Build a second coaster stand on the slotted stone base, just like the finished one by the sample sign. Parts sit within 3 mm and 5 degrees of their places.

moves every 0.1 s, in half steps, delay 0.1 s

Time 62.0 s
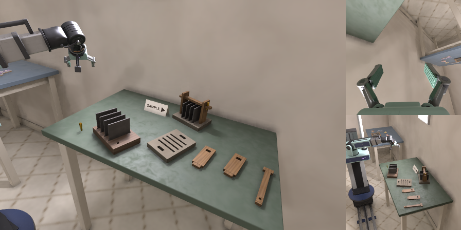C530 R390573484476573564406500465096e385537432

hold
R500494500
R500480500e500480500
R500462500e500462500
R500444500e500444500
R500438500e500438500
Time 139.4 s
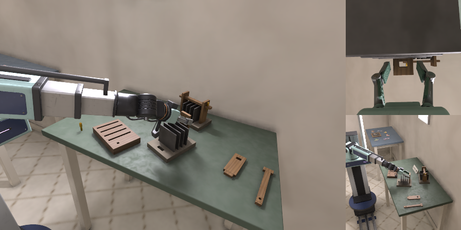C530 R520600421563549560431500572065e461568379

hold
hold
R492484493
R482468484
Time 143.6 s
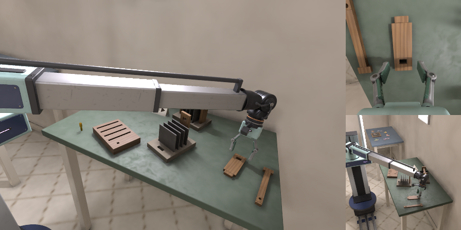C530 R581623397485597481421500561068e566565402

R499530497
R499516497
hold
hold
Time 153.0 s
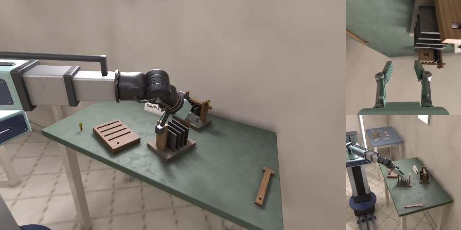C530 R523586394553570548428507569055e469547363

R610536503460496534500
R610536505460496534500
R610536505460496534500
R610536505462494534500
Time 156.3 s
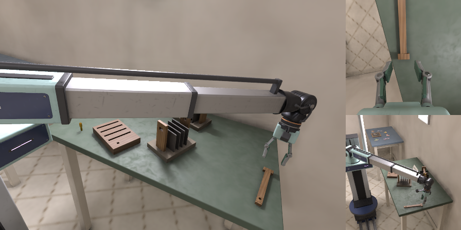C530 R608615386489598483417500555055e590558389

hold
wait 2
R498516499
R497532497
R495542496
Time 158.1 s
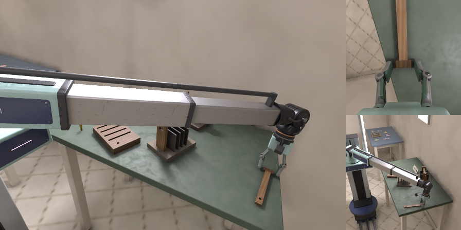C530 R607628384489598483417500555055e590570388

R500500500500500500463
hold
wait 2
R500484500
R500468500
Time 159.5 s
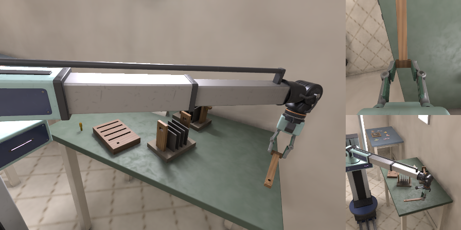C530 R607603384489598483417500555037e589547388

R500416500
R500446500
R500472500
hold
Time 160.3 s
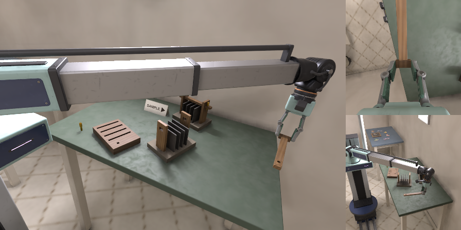C530 R607586384489598483417500555037e589532388

B489500500
B477500500
B464500500
B454500500
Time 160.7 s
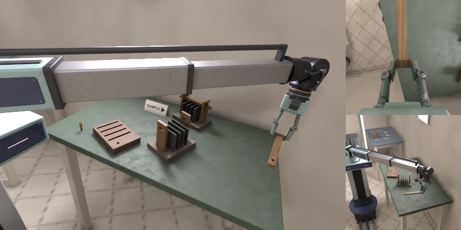C530 R602587387488598483417500555037e586532390

B445500500
B439500500
B434500499
B432500499
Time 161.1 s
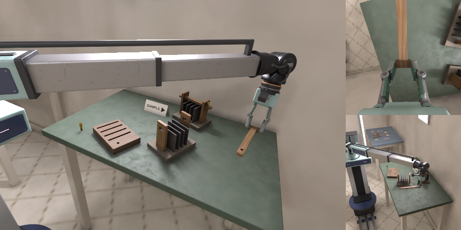C530 R580586397489598483417500555037e566532399

B432500500
B435500500
B440499500
B448499500
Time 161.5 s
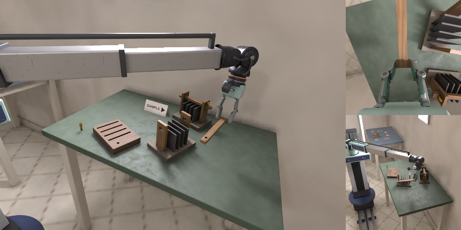C530 R558586407489598483417500555037e540532410

B457500500
B468500500
B479500500
hold
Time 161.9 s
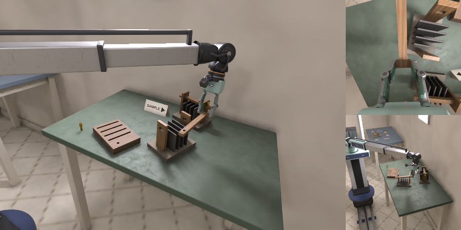C530 R539586415489598483417500555037e523532417

hold
hold
hold
hold
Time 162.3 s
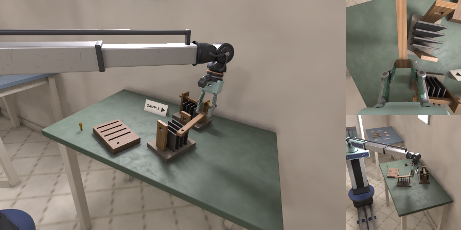C530 R539587415489598483417500555037e521532418

hold
hold
R496500499500496500500
R491500495502492501500
R479500487504480501500
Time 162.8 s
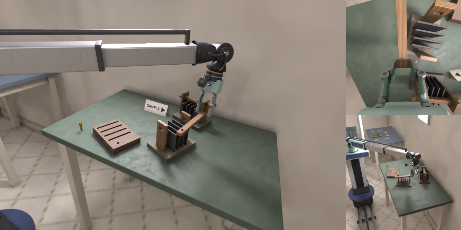C530 R538586415489598483416500555037e521532418

R467500477508468502500
R457502470510458503500
R452502466510452503500
R449502468510450503500
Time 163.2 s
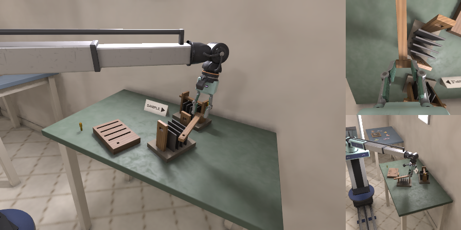C530 R534587411490598485408497540037e516532415

R449500468510448503500
R447500467510448503500
R448502465510448503500
R448502465510448503500
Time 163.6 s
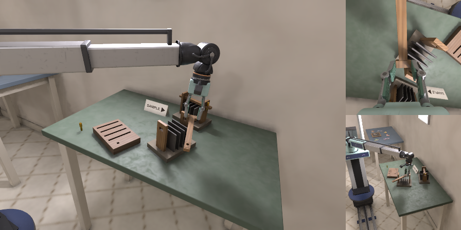C530 R525587406493599488401494512037e506532408

R448502465508448500500
R448502465508448500500
R447502467508448500500
R447502467508448500500
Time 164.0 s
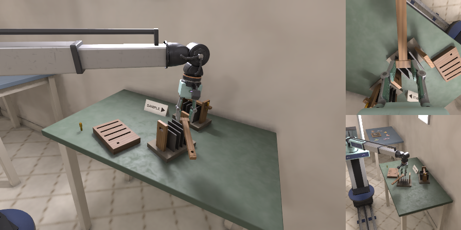C530 R517587400495599491402494483037e497532401

R449500468506448500500
R448500465507448498500
R448500465507448498500
R448502465507446498500
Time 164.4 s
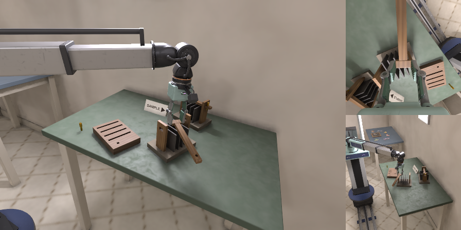C530 R509587395498600494410496456037e487532395

R448502465507446498500
R448502465505446497500
R448502465505448497500
R448502465505448497500
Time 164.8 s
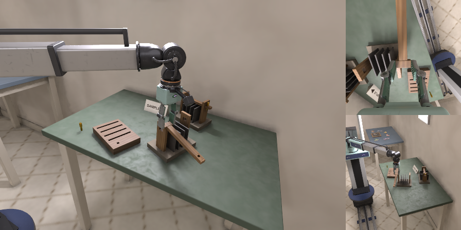C530 R501588390500600498427499431037e477533388

R447502467503448497500
R447502467504448495500
R447502467504448495500
R448502465504448495500
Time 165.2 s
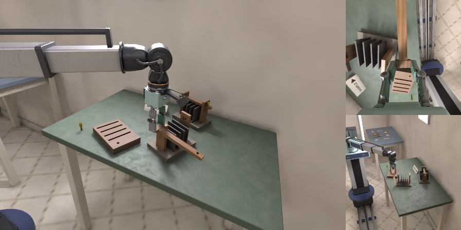C530 R494588385502600500446501416037e468533382

R450502466504448495500
R450502466504446495500
R448500465502448492500
R448500465502448492500
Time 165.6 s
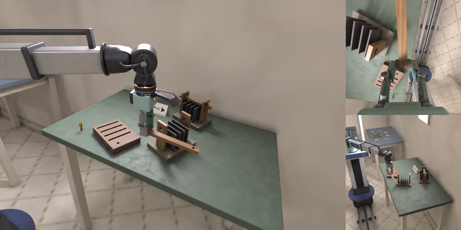C530 R485588379505600504477505403037e458534375

R447500467502448492500
R447502467502448492500
R448502465500448492500
R448502465500448492500
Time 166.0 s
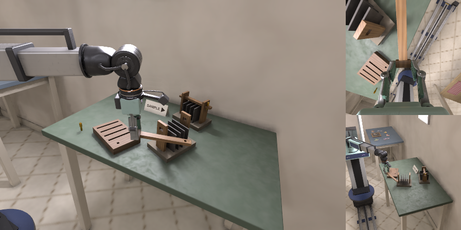C530 R477589373508599507505507400037e448534369

R447502467500446492500
R448502465501448490500
R448502465501448490500
R449504468499448489500
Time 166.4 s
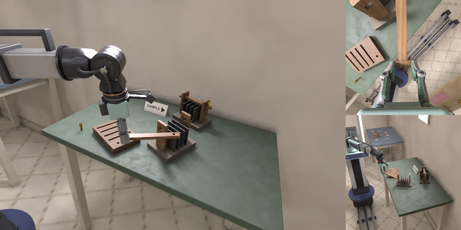C530 R468589368510599510534506406037e439535363

R452510471499448489500
R459522477499450489500
R469536484499454489500
R485546495499464491500
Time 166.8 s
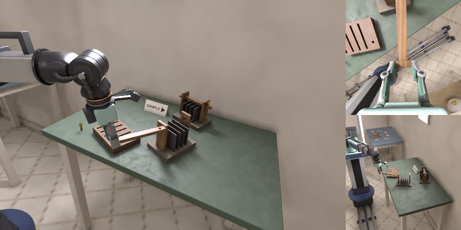C530 R461591363513598514559504419037e430536357

R499548504500476494500
R506540508
R508528509
R506514506500498500500
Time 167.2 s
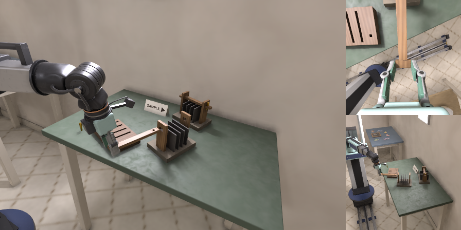C530 R460598364514598515569501428037e427543356

hold
hold
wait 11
R501500502
R505500506
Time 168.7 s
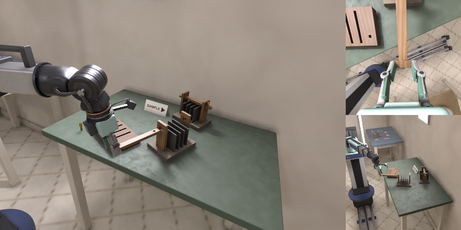C530 R461599364514598515570501428037e428544357

R508500509
R510500509
R510500509
R510500509
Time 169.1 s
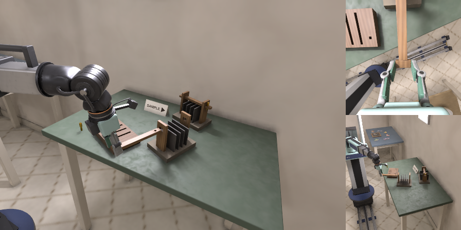C530 R462599365514598515570501428037e429544357

R510500509
R510500509
R510500509
R511500512
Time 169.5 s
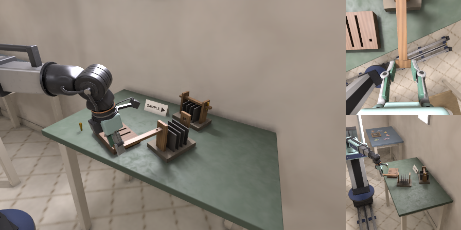C530 R464599367514598515570501428037e431544359

R511500512
R510500509
R508500509
R506500506
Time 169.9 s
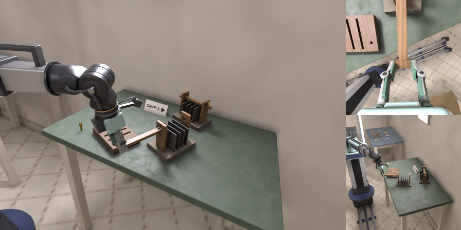C530 R465599369514598515569501428037e432544360

hold
hold
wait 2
R503500503
R510500507
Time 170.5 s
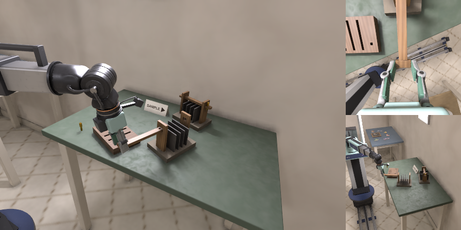C530 R466599369514598515570501428037e433544361

R523500520
R536500532
R549500546
R555498552
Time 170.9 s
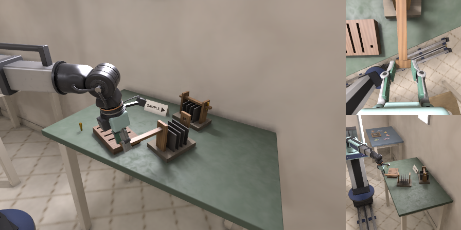C530 R469599371514598515570501428037e436544363

R560498556
R560498556
R558500556
R554500550501500498500
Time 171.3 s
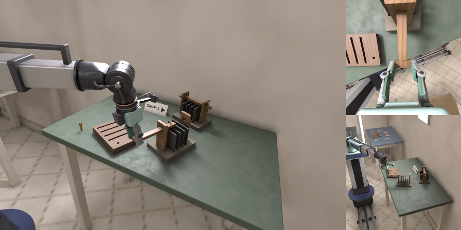C530 R477599380514598515570501428037e445544370

R541500538
R528500525
hold
hold
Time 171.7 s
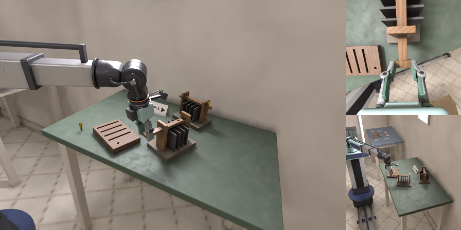C530 R485599387514598515570501428037e452544376

hold
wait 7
R501498502
R503498505
R506500508
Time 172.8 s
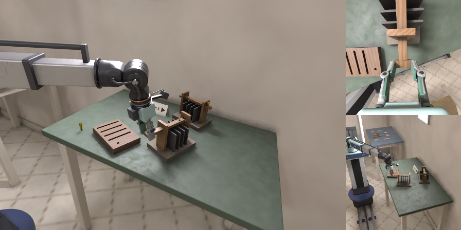C530 R485599387514598515570501428037e452544376

R508500509
R510500509
R510500509
R510500509
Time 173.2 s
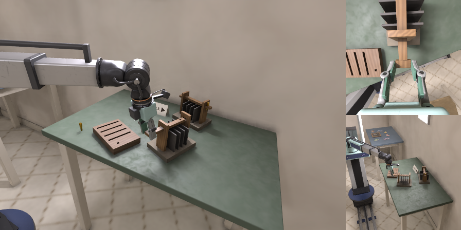C530 R486599389514598515570501428037e453544378

R512500510
R511500512
R511500512
R511500512
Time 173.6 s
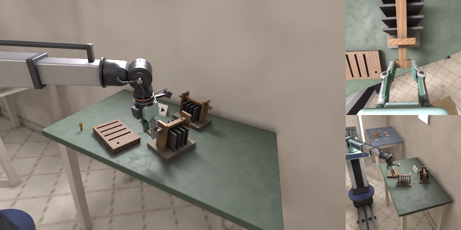C530 R488599390514598515570501428037e455544379

R512500510
R512500510
R512500510
R512498510
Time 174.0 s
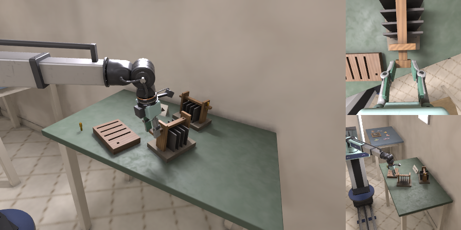C530 R490599392514598515570501428037e457544380

R512498510
R511500512
R511500512
R511500512
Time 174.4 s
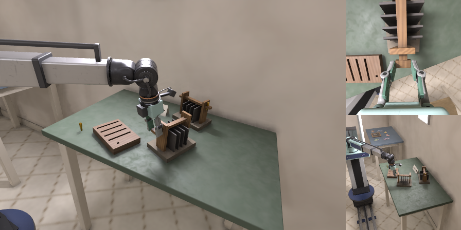C530 R492599394514598515570501428037e459544382

R511500512
R512500510
R510500509
R508500507
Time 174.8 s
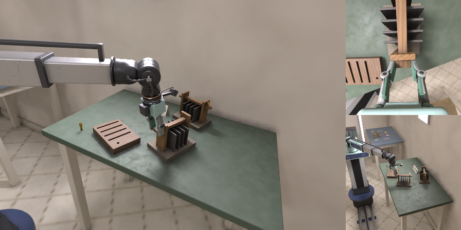C530 R493599395514598515570501428037e461544383

R505500506
hold
R501500502
hold
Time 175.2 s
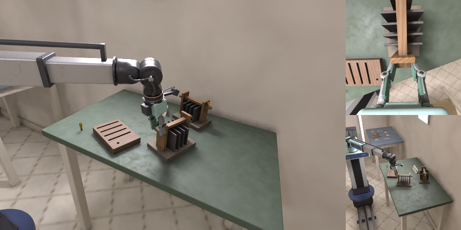C530 R494599396514598515570501428037e462544384

hold
R500498500499502502500
R500500500499502502515
hold
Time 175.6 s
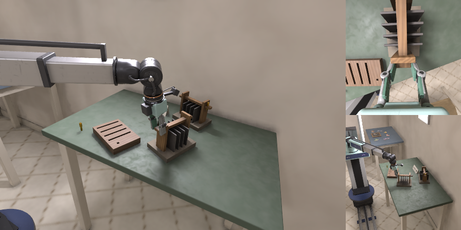C530 R495599397514598515569501428037e462544384

R500500500500500500500
hold
hold
hold
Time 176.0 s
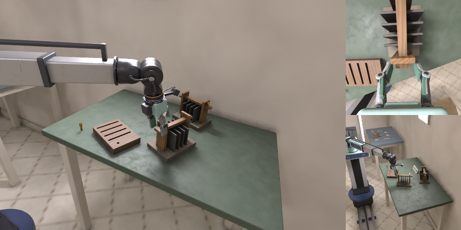C530 R495599397514598515569501428052e462544385

R499480498
R495462496
R489442496500502500500
R480436498500506500500
R457454510499518502500
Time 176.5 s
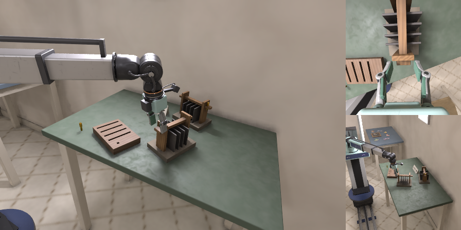C530 R494595396514598515569501428052e461540384

R433478521497530503476
R410500533497540503500
R396510539497546503500
R389514541497550503500
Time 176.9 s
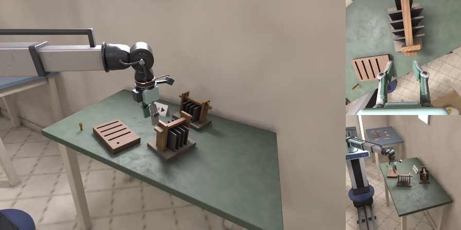C530 R485589399514598512559501419039e453535388

R387516543498552501500
R386516544498552501500
R387516543498554501500
R386516544498554501500
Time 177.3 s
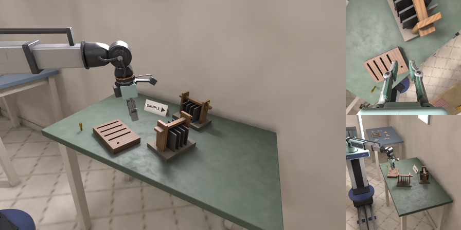C530 R468591405516598506535500406028e434537396

R386516544498554499500
R387516543499552498500
R385516542499552498500
R385516542499552498500
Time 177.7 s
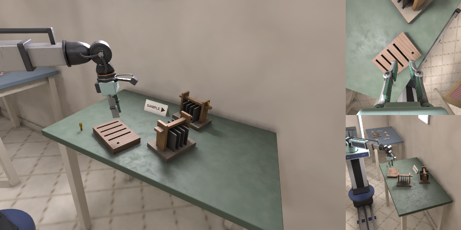C530 R452594411517599501509499400028e416539404

R386516544497552497500
R386516544497552495500
R386516544497552495500
R387518543500552494500
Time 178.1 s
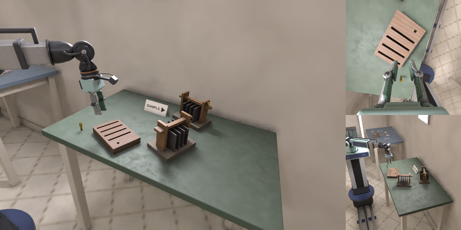C530 R434596418518598494481498402028e399542411

R387522543500552494500
R392532540500550492500
R401542537500546492500
R425550527500536494500
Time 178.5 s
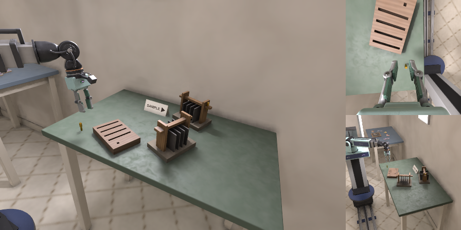C530 R414600425520597487451499413028e382545419

R451548516501524496500
R474538509
R491526503500506500500
hold
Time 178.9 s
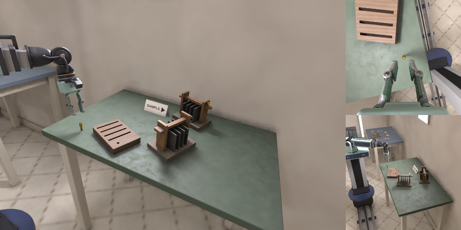C530 R404607429521597484438500422028e373551422

R500506500
hold
hold
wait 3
R500516500
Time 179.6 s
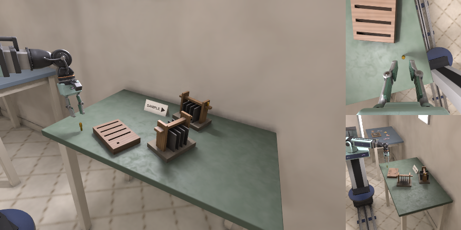C530 R403609429520597483437500422028e373553423

R501532498502500501500
R501540498
R502540499
R502542499
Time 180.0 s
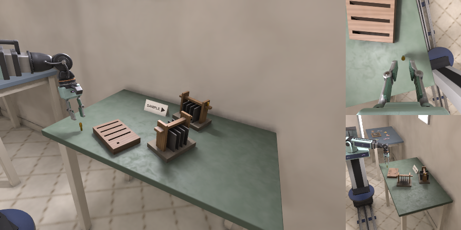C530 R403613429520597484437500422028e373556422

R502544499
R502540499
R501528498
R500516500
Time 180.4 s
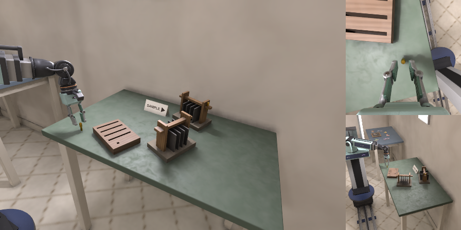C530 R404620429520597484437500422028e373561422

hold
hold
hold
R500500500500500500472
hold
